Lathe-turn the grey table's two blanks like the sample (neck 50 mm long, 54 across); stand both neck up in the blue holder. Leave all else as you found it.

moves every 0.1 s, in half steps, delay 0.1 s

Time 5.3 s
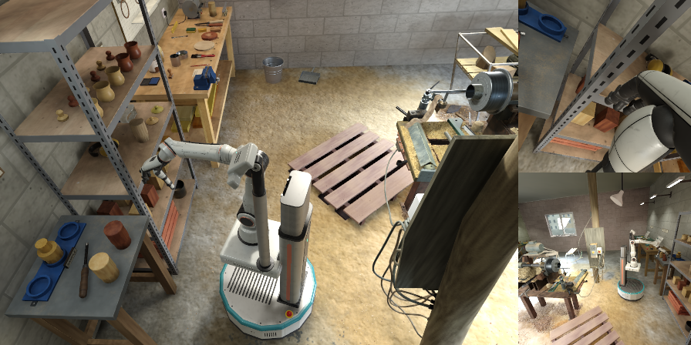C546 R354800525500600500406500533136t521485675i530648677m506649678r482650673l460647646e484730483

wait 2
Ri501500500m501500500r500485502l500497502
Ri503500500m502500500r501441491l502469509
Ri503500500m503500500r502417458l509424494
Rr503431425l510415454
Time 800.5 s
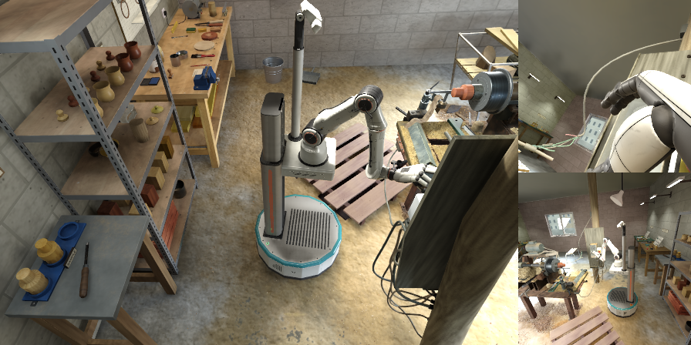C546 R696792495578535448527406477115t521498677i534635678m509635678r486557594l469556585e610701547

hold
R498500501
hold
B500500502
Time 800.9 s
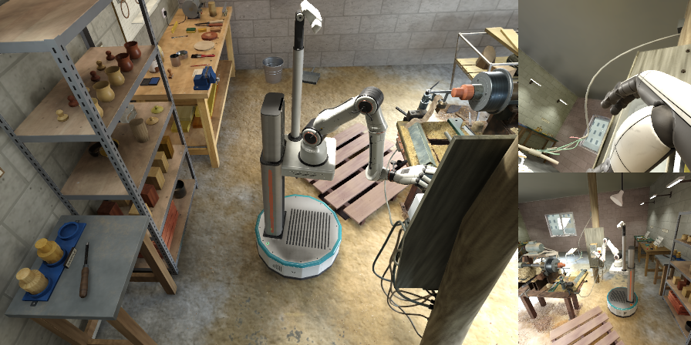C546 R696792495580535451525406476115t521498677i534635678m509635678r486557594l469556585e610702546

B502499508
B505497519
B509496531
B512495542
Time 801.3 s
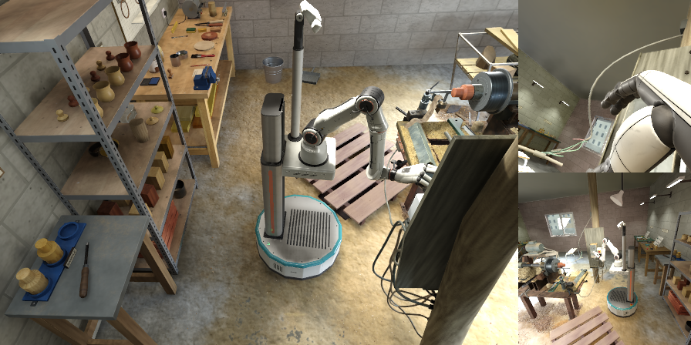C546 R701792500582535454526406477115t521498677i534635678m509635678r486557594l469556585e614702548

B514494551
B516492560
B519492567
B520492571
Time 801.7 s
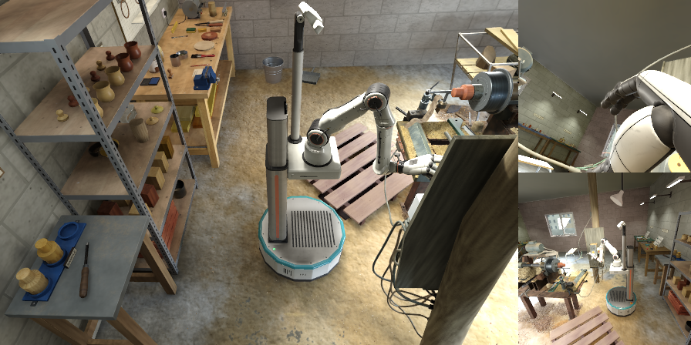C546 R716792519588534466529406481115t521498677i534635678m509635678r486557594l469556585e622702553

B521491575
B521491578
B521491576
B521491576
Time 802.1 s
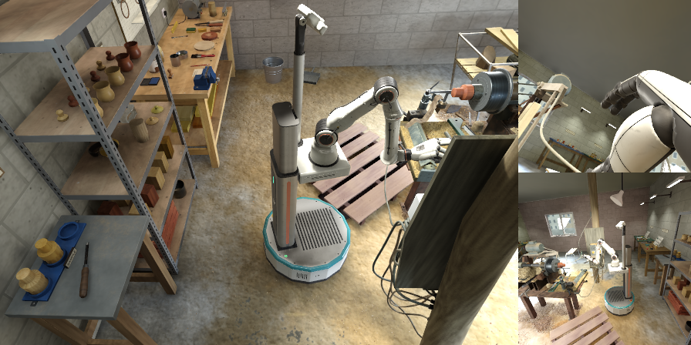C546 R735792558593535489533406489115t521498677i534635678m509635678r486557594l469556585e637702570

B520492572
B518492566
B516493558
B514494551
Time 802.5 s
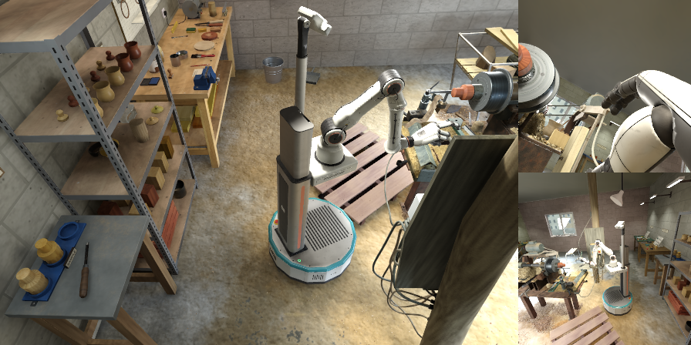C546 R743792590594535507535406495115t521498677i534635678m509635678r486557594l469556585e643702581

B511495541
B508496530
B505498519
B502499508
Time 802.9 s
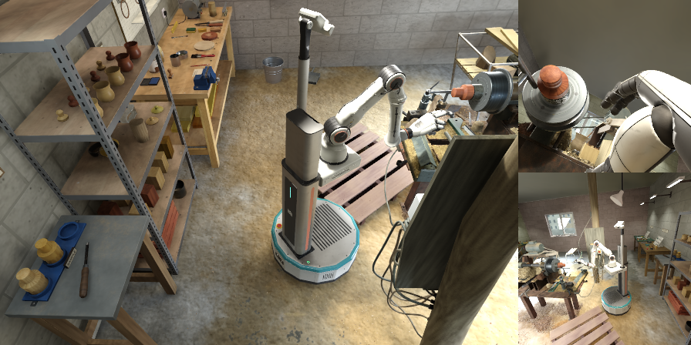C546 R745792612592535519535406500115t521498677i534635678m509635678r486557594l469556585e647702590

hold
hold
hold
hold
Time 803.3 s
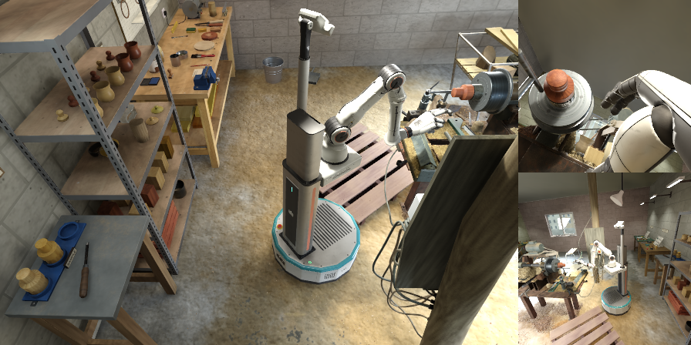C546 R745792615592535520535406500115t521498677i534635678m509635678r486557594l469556585e647702591

R511490504507496496500
R525482510513492491500
R539478516519488488500
R546474519522484486500
